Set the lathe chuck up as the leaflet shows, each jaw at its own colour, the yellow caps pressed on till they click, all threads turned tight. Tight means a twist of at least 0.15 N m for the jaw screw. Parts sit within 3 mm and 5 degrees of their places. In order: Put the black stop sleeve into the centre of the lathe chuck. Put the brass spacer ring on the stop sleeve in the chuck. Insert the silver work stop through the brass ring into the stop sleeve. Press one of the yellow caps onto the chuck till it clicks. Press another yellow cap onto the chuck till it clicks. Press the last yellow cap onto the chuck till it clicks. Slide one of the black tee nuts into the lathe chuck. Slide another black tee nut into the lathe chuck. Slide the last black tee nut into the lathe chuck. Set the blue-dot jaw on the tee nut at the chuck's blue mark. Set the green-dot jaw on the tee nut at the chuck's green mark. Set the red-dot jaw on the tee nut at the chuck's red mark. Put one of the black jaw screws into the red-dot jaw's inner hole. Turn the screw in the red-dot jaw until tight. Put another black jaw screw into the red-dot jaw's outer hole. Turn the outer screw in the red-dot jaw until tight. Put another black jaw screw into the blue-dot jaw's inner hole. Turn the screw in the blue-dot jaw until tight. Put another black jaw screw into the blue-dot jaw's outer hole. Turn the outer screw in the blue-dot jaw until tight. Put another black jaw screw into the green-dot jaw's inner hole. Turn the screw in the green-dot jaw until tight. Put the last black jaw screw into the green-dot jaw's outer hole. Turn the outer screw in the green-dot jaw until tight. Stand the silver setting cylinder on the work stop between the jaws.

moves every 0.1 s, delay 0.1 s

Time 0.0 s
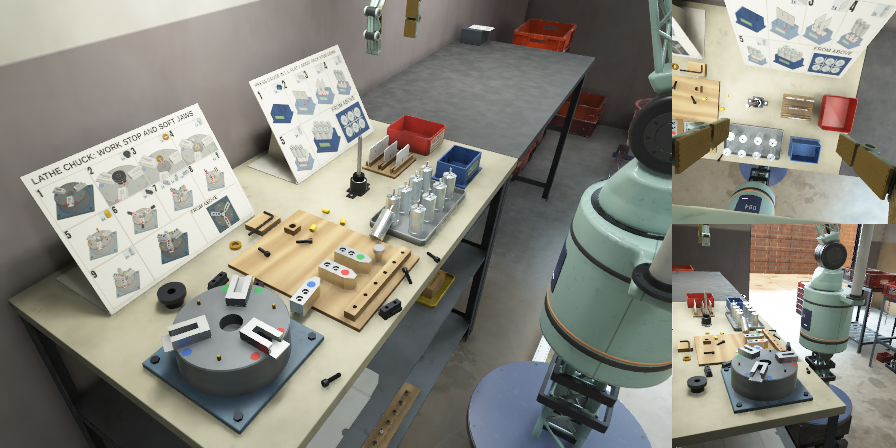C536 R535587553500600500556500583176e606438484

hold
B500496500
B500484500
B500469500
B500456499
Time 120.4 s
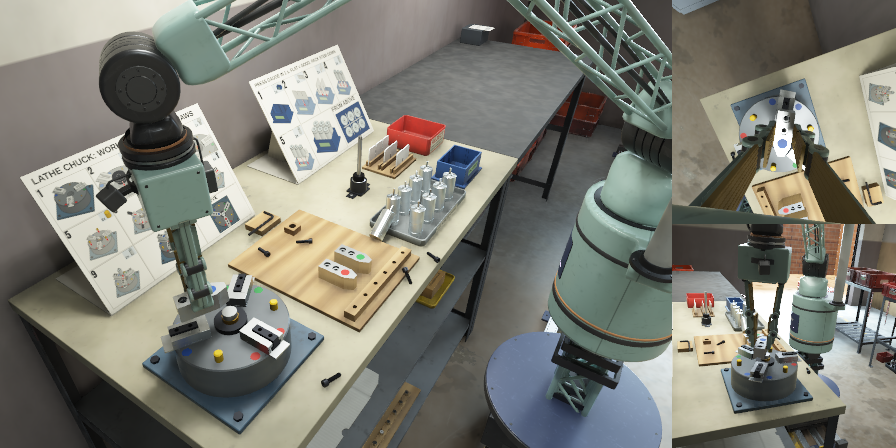C536 R442635384502600502455499589030e545516422

R497511498
hold
hold
hold
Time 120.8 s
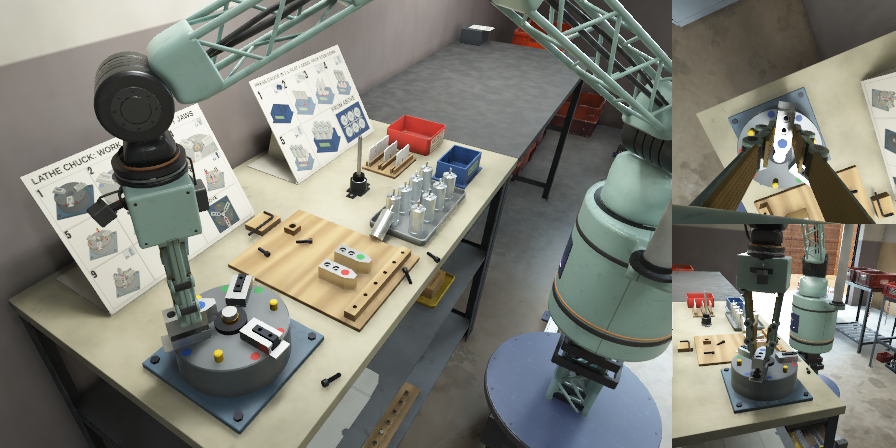C536 R440639383500600500456500590030e545516423

hold
hold
R501500500
R501501500
R500503500
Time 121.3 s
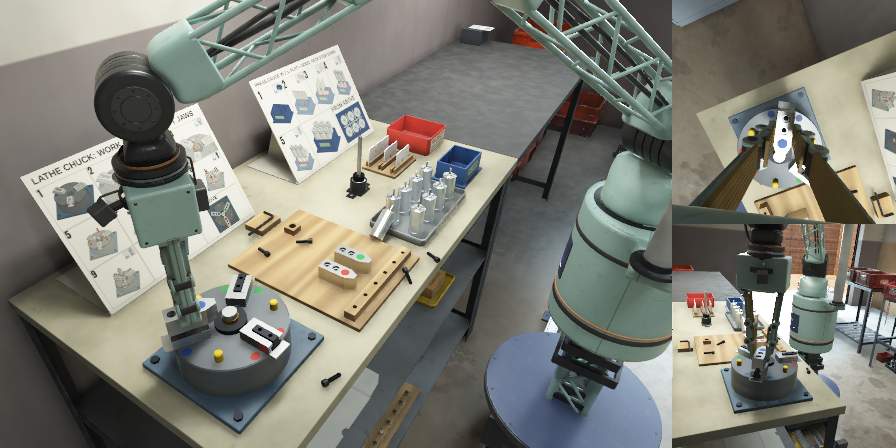C536 R440639383500600500456500590030e545516423

R500503500
R500504500
R500503500
hold
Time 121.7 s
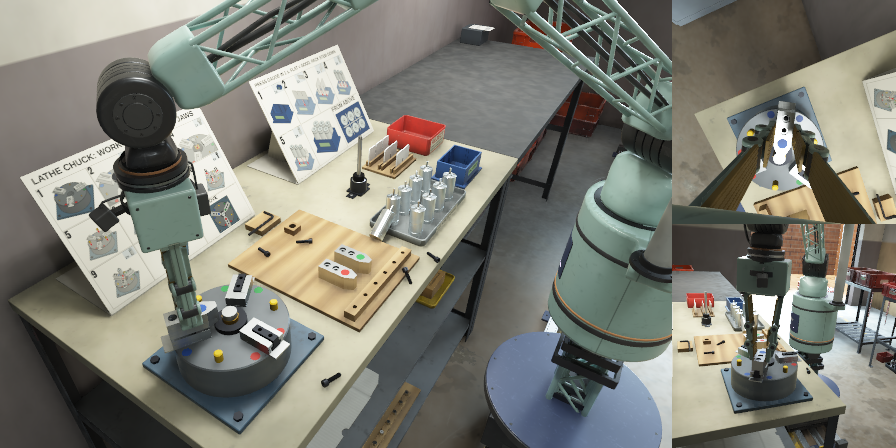C536 R440641383500600500456500590030e544517423

R500498500
hold
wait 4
R500500500500500500510
R501500501500500500509
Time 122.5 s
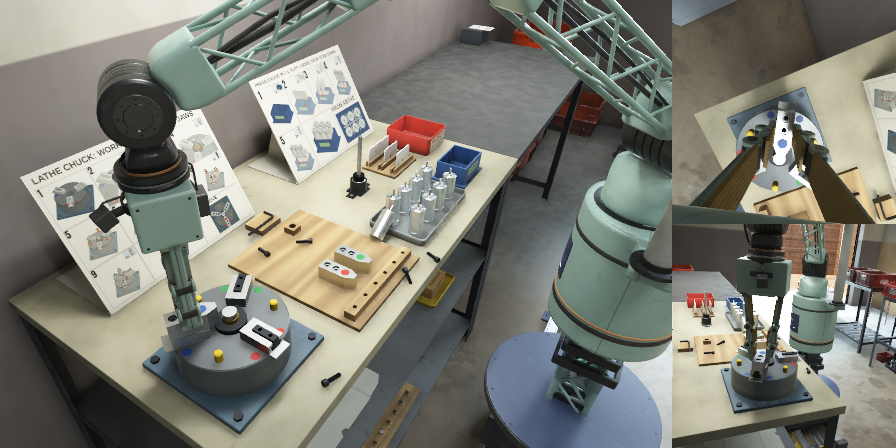C536 R440641383500600500456500590030e544517422

hold
hold
hold
hold
R500489500
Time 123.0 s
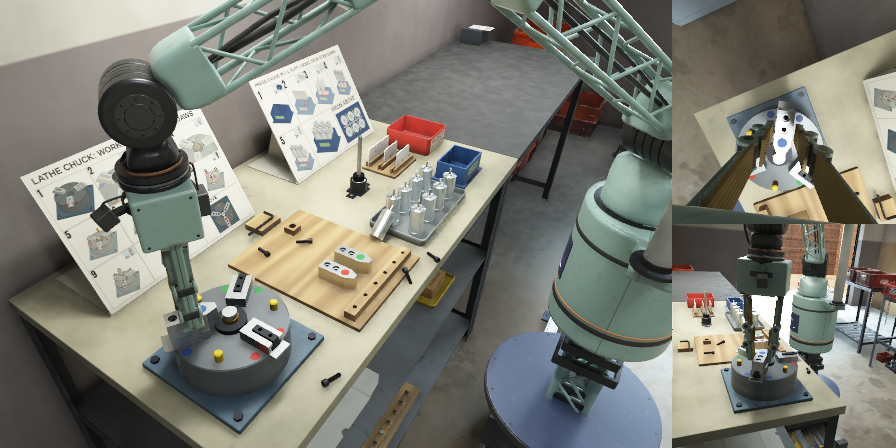C536 R440641383500600500456500590039e544517423

R502477501500501500503
R511471511500505500500
R523476522500510500500
R536486535500515500500
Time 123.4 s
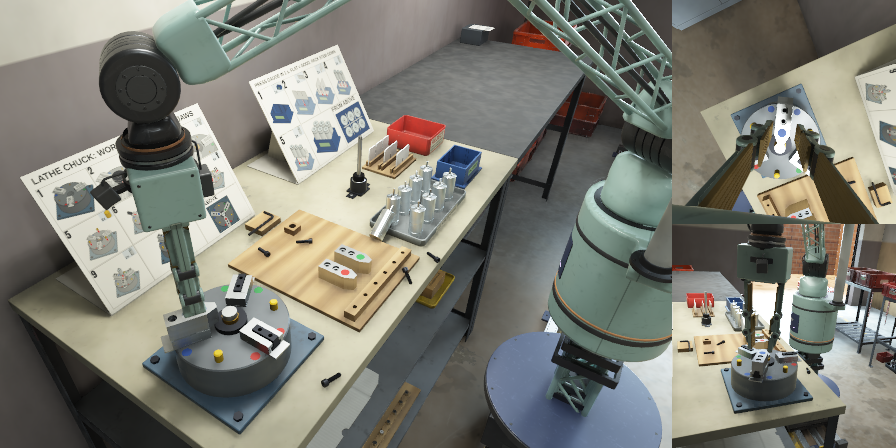C536 R445632388499600500463500593042e550508426

R545493542500519499500
R548498546500520499500
R548500546500519498500
R550499547501519498500
